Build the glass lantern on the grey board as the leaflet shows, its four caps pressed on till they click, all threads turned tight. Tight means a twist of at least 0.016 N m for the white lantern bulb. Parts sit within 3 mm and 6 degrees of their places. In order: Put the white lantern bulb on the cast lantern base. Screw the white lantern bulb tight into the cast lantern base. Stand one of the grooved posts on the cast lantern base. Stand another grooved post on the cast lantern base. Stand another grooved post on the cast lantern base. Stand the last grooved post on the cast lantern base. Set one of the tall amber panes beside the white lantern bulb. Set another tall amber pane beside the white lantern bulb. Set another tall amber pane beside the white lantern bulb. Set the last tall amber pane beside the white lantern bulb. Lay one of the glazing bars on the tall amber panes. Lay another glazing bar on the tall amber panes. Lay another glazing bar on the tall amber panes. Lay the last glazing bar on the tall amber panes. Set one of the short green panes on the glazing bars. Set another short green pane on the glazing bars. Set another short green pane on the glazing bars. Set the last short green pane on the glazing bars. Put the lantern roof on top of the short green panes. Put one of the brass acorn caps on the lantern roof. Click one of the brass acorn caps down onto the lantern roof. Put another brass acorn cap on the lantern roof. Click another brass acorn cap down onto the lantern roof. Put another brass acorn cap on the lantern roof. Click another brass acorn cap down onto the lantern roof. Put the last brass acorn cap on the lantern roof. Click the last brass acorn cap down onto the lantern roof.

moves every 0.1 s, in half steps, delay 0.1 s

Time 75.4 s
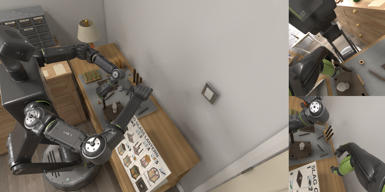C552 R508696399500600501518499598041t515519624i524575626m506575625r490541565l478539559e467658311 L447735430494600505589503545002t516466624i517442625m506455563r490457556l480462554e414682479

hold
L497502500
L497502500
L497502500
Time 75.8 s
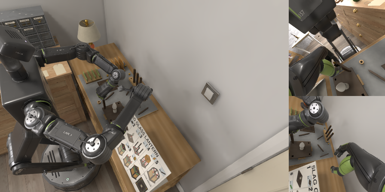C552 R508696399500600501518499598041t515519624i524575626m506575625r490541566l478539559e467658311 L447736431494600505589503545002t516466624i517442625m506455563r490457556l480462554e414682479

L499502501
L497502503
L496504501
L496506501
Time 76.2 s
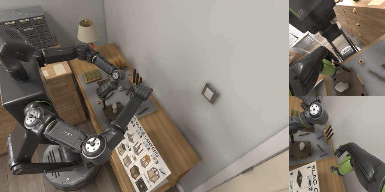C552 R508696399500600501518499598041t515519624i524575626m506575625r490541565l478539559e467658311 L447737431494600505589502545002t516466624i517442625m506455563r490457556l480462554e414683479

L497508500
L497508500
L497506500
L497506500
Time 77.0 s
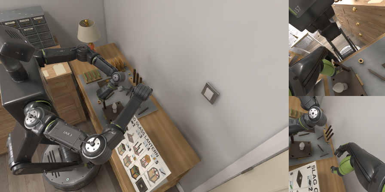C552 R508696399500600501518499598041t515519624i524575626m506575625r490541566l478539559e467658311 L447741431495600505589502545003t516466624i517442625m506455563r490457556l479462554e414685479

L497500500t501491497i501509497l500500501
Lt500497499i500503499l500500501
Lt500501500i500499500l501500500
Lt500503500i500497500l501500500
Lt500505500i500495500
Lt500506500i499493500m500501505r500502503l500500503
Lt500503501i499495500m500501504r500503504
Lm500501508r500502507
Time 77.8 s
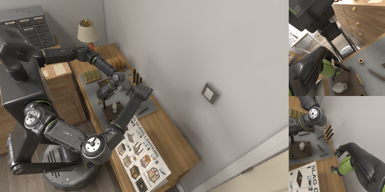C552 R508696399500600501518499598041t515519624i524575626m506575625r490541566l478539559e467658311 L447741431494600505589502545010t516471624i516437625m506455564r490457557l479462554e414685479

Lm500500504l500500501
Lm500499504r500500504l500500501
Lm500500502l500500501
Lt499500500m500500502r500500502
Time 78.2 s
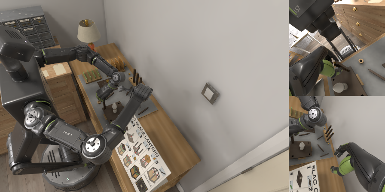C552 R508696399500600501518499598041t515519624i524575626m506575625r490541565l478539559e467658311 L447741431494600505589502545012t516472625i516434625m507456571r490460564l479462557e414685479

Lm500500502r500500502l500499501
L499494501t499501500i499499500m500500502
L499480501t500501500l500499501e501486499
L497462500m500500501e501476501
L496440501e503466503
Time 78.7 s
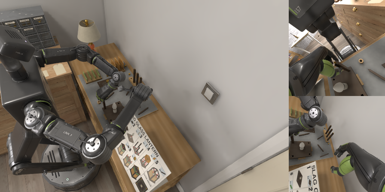C552 R508696399500600501518499598041t515519624i524575626m506575625r490541565l478539559e467658311 L447740431494600505589503545013t515473625i515433625m507456573r490460566l478461559e414684479

L499424507500492500500e500460508
L514430526500466497500
L529448550500440494500
L541464567499420493500
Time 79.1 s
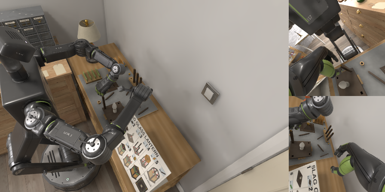C552 R508696399500600501518499598041t515519624i524575626m506575625r490541565l478539559e467658311 L448726433495600505583501555014t515473625i515433625m507456574r490460566l478461559e412676483

L546476572499410493500e457490562
L546484572500408494500e454488556
L546486572500408494500e452492554
L545492571497408494500e449496551
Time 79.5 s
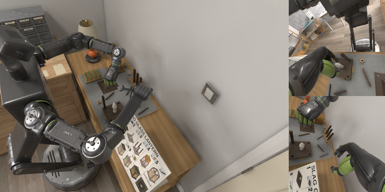C552 R508696400500600501518499598041t515519624i524575626m506575625r490541565l478539559e467658311 L457720446497600502541499591014t515473625i515433625m507456574r490460566l478461559e403674496

L545494571497410494500
L546496572499408496500
L546498572499408496500
L546500572497408497500e465484524
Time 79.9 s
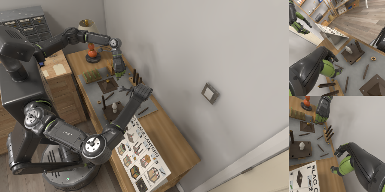C552 R508696399500600501518499598041t515519624i524575626m506575625r490541565l478539559e467658311 L470718464498600499463501593014t515473625i515433625m507456574r490460566l478461559e392673506

L548500571497408497500e473472515
L548504571497408497500e484470507
L546506570496408499500e500470497
L548508571496408501500e516466485
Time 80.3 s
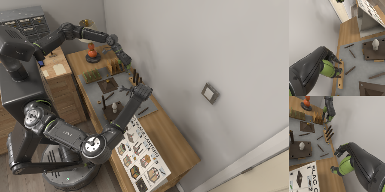C552 R508696399500600501518499598041t515519624i524575626m506575625r490541565l478539559e467658311 L481719480501600495412503547014t515473625i515433625m507456574r490460566l478461559e386667510

L549510570496408501500
L546518567496410501500
L542522560497420500500
L528524543499444501500
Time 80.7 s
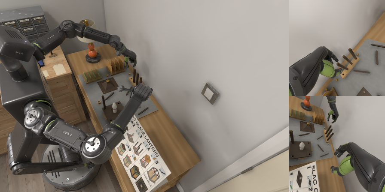C552 R508696399500600501518499598041t515519624i524575626m506575625r490541566l478539559e467658311 L492722495503600491402501478014t515473625i515433625m507456574r490460566l478461559e391662505

L514524523501468501500
L504516510501486501500
hold
hold
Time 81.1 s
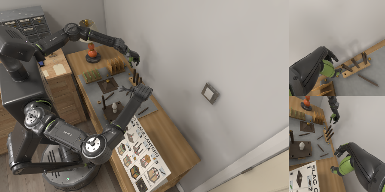C552 R508696399500600501518499598041t515519624i524575626m506575625r490541565l478539559e467658311 L497726501505599491412500452014t515473625i515433625m507456574r490460566l478461559e397663501

L496498499501500499500
hold
hold
L497498500
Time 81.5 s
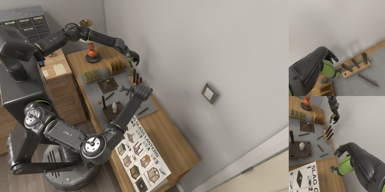C552 R508696399500600501518499598041t515519624i524575626m506575625r490541565l478539559e467658311 L497727501505599491413500451014t515473625i515433625m507456574r490460566l478461559e397663501

hold
hold
L500514494e513504490
L503530489501500501500
L504540490
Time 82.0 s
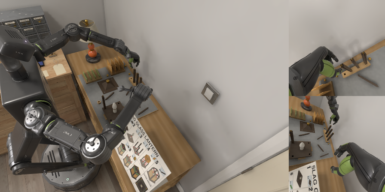C552 R508696399500600501518499598041t515519624i524575626m506575625r490541565l478539559e467658311 L497728501505599491413500451014t515473625i515433625m507456574r490460566l478461559e398663500

L501546496
L497544497
L494534500
L496518501
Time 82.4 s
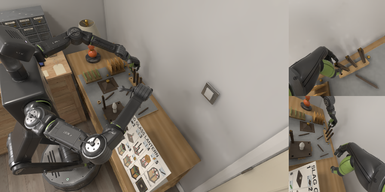C552 R508696399500600501518499598041t515519624i524575626m506575625r490541566l478539559e467658311 L498739499504600492413500451014t515473625i515433625m507456574r490460566l478461559e400668498

hold
hold
hold
Lt500494500i500506500
hold
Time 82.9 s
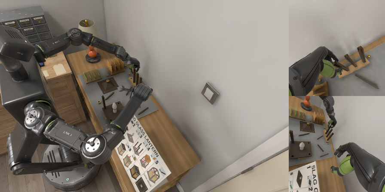C552 R508696399500600501518499598041t515519624i524575626m506575625r490541565l478539559e467658311 L498741499504600492413500451013t515473625i515433626m507456574r490460566l478461559e401670498

Lt500494500i501506500
Lt500494500i501506500
Lt500495500i501506500
Lt500498499i500502499
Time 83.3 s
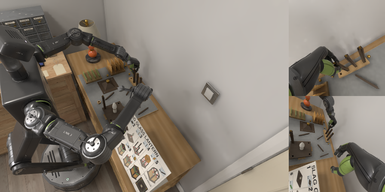C552 R508696399500600501518499598041t515519624i524575626m506575625r490541565l478539559e467658311 L498741499504600492413500451003t515466625i516440626m507456574r490460566l478461559e401670498

Lt501489496i502511496m500500499r500500499
Lt502479492i503520492m500500497r500500497l501499498
Lt503472488i505526488
Lm500500497r500500497l501499497
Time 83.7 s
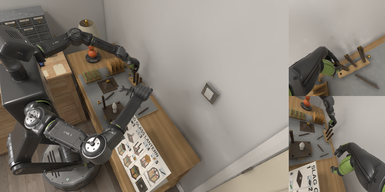C552 R508696399500600501518499598041t515519624i524575626m506575625r490541566l478539559e467658311 L498741499504600492413500451001t515465624i516441625m507456573r490460565l479461559e401670498

Li505526488m500500497r500500497
Lm500500497l500500498
Lm500500497r500500497l500500498
hold
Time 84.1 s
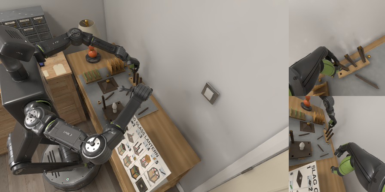C552 R508696399500600501518499598041t515519624i524575626m506575625r490541565l478539559e467658311 L498741499504600492413500451001t515464624i516442625m507456569r490460561l479460555e401670498

Lm500500497r500499497l500499498
hold
hold
Lt504474489m500500498r500500498l501502501
hold
hold
Ll501501501
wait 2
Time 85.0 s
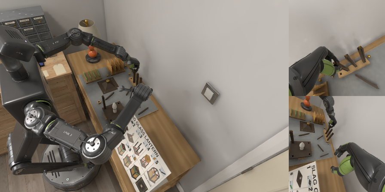C552 R508696399500600501518499598041t515519624i524575626m506575625r490541566l478539559e467658311 L498741499504600492413500451001t515464624i516442625m507456564r490459557l479462554e401670498

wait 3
L496480501
L496456499
L496426496500502500500e494462500
L493402490500504500500e490450501
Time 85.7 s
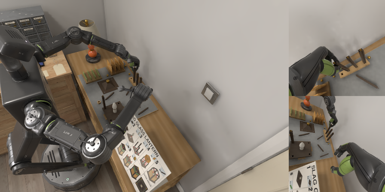C552 R508696399500600501518499598041t515519624i524575626m506575625r490541565l478539559e467658311 L498735499504600492413500451001t515464624i516442625m507456564r490459557l479462554e400668499

L487398482500510500500e487452504
L483410469500516500500e483460506
L478426455500522500500e482466507
L473438439500530500500e482470507
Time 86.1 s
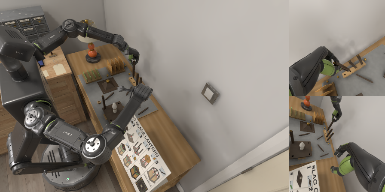C552 R508696399500600501518499598041t515519624i524575626m506575625r490541566l478539559e466658311 L496714494504600492409501460001t515464624i516442625m507456564r490459557l479462554e396657500

L466452423500538500500e480478508
L462460411500544500500e483484508
L458466404500548500500e487490507
L457472399500550500500e493494504
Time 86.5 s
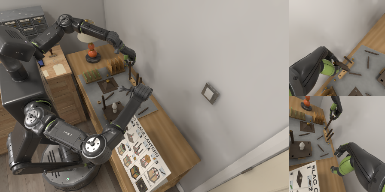C552 R508696399500600501518499598041t515519624i524575626m506575625r490541565l478539559e467658311 L489704476502600492401501489001t515464624i516442625m507456564r490459557l479462554e391650502

L455480395500552500500e499502501
L457484394500554500500e506506497
L454492394499554501500e513508493
L452494389499554501500
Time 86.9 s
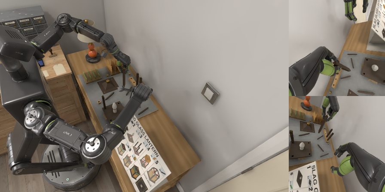C552 R508696399500600501518499598041t515519624i524575626m506575625r490541566l478539559e467658311 L480701456500600493403501523001t515464624i516442625m507456564r490459557l479462554e390649503

L454496391499552501500
L454498391497554500500
L455498395497552500500
L458500401497550500500e540520469
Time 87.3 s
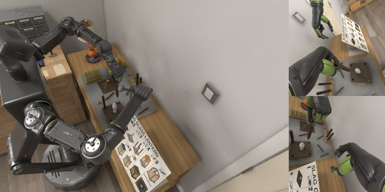C552 R508696399500600501518499598041t515519624i524575626m506575625r490541566l478539559e467658311 L469700428496600494424501565001t515464624i516442625m507456564r490459557l479462554e395652499

L464504415497542500500e536514468
L469508432499534501500
L476520450499524501500
L483534469497516500500
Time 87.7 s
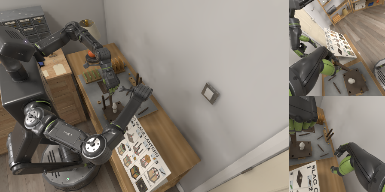C552 R508696399500600501518499598041t515519624i524575626m506575625r490541565l478539559e467658311 L462702411494600494446501584001t515464624i516442625m507456564r490459557l479462554e403656493

L490558484
L494578497500502500500
L497596500e507548501
L497600500e508548497
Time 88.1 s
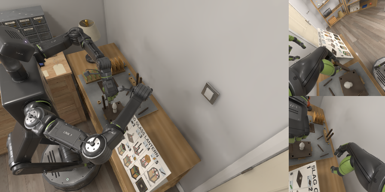C552 R508696399500600501518499598041t515519624i524575626m506575625r490541565l478539559e467658311 L460714408493600494451502587001t515464624i516442625m507456564r490459557l479462554e406664491

L497578500e506538497
L496548501
L496520501
hold
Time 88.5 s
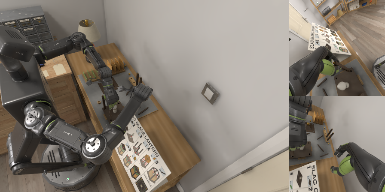C552 R508696399500600501518499598041t515519624i524575626m506575625r490541565l478539559e467658311 L460733408493600494451502587001t515464624i516442625m507456564r490459557l479462554e407672491

L499498501
hold
hold
hold
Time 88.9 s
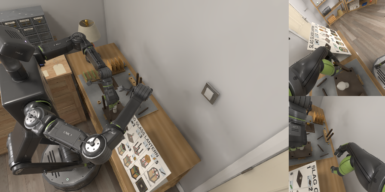C552 R508696399500600501518499598041t515519624i524575626m506575625r490541565l478539559e467658311 L460733408493600494451502587001t515464624i516442625m507456564r490459557l479462554e407672491

hold
hold
L494500500
L494504500500498500500
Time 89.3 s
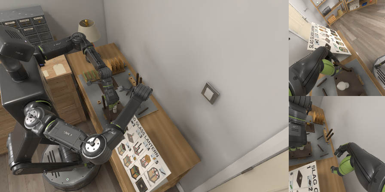C552 R508696399500600501518499598041t515519624i524575626m506575625r490541566l478539559e467658311 L460733408493600494451502587001t515464624i516442625m507456564r490459557l479462554e407672491

L496506499500496500500
L496504499500496500500
L493504499500496500500
L494504500
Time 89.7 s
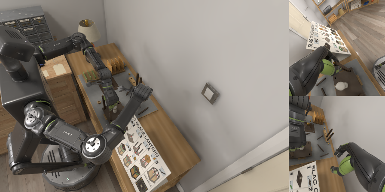C552 R508696399500600501518499598041t515519624i524575626m506575625r490541565l478539559e467658311 L460734407493600494449502586001t515464624i516442625m507456564r490459557l479462554e407673491

hold
L497502500
L497502500
L497502500
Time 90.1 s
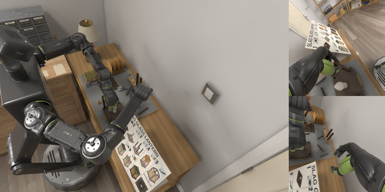C552 R508696399500600501518499598041t515519624i524575626m506575625r490541566l478539559e467658311 L460736407493600494448502585001t515464624i516442625m507456564r490459557l479462554e407673491

L499502501
L497502500
L496504501
L496506501
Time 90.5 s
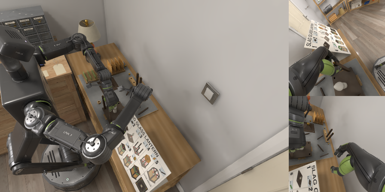C552 R508696399500600501518499598041t515519624i524575626m506575625r490541566l478539559e467658311 L460737407493600494448502585001t515464624i516442625m507456564r490459557l479462554e407674491

L497506500
L497506500
L497508500
L499508501
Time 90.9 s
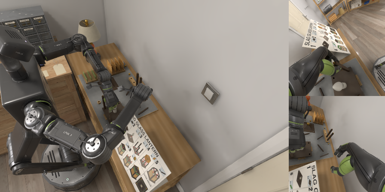C552 R508696399500600501518499598041t515519624i524575626m506575625r490541565l478539559e467658311 L460739407493600494448502585001t515464624i516442625m507456564r490459557l479462554e407675491

L497506503
L496504501
hold
L497500500
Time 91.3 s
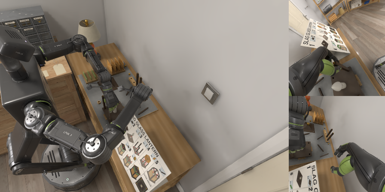C552 R508696399500600501518499598041t515519624i524575626m506575625r490541566l478539559e467658311 L460740407494600493448502585001t515464624i516442625m507456564r490459557l479462554e407676491

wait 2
Lt502486495i502514495
Lt499500500i500501500
Lt500502500i500498500
Lt500504500i500496500
Lt501507500i500493500m500500502r500501502l500500501
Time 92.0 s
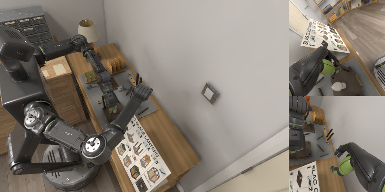C552 R508696399500600501518499598041t515519624i524575626m506575625r490541565l478539559e467658311 L460740407493600494448502585003t514466625i516440626m507456564r490459557l479462554e407676491

Li499493500m500501505l500500503
Li499497500m500501504r500501505
Lt500501500m500502505l500500503
Lm499502504r500501503l500499503
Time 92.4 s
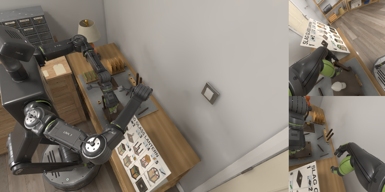C552 R508696399500600501518499598041t515519624i524575626m506575625r490541566l478539559e467658311 L460741407493600494448502585013t515473625i515433626m507457568r491460560l479462557e407676491

Lr500500502l500500501
Lm500500502r500500502l500500501
Ll500500501
Lm500499501r500500502
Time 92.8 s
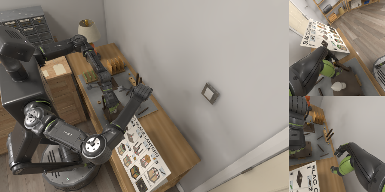C552 R508696399500600501518499598041t515519624i524575626m506575625r490541566l478539559e467658311 L460741407493600494448502585012t515473625i515434626m506459571r491461563l479461559e407676491

Lm500499501
Lm500499501r499499501
Lm500499501r499499501
L497490500i500499500m500499501
L496476501m499499501r500500501
L496454501e497472503
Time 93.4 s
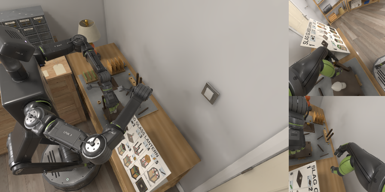C552 R508696399500600501518499598041t515519624i524575626m506575625r490541565l478539559e467658311 L460740407493600494448502585012t515473624i515434626m507457573r490460566l478461560e407676491

L496430501m500500501e496462504
L504424516500492500500e490460510
L520436543500478500500t500501500i500501500e480460520
L532454567501464499500e474460523
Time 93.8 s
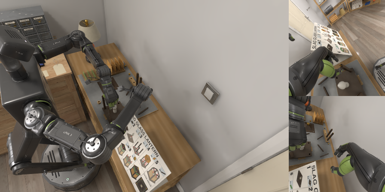C552 R508696399500600501518499598041t515519624i524575626m506575625r490541566l478539559e467658311 L460727408494600494446502584013t515473624i515433626m506457574r490460566l478461560e406668492

L541468586503456500500e472468525
L545476596500450500500e472474525
L548484599501448499500e474474520
L546490598501450499500e483480511
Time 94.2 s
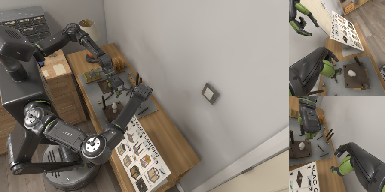C552 R508696399500600501518499598041t515519624i524575626m506575625r490541565l478539559e467658311 L470719426496600492422502562013t515474625i515433626m507457574r490460566l478461560e399660498

L548492599501448499500e486484508
L546494598501448499500e492484503
L546496598500448500500
L546498598500448500500
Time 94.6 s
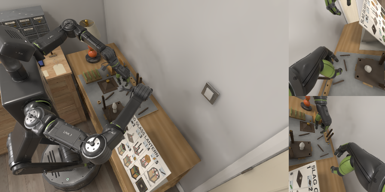C552 R508696399500600501518499598041t515519624i524575626m506575625r490541565l478539559e467658311 L481718448499600492404501527013t515474625i515433626m507457574r490460566l478461560e395656501

L546504598500448500500
L546506595500448500500
L546510598500448500500e523508480
L543516592500452500500e528512475
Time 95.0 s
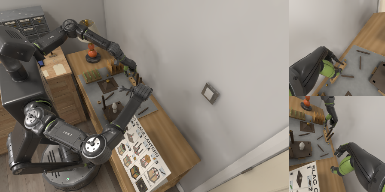C552 R508696399500600501518499598041t515519624i524575626m506575625r490541565l478539559e467658311 L491719467501600491400500493013t515474625i515433626m507457574r490460566l478461560e397657499

L541522586500454500500
L532524567501462499500
L518526538501478499500
L506520517500490500500
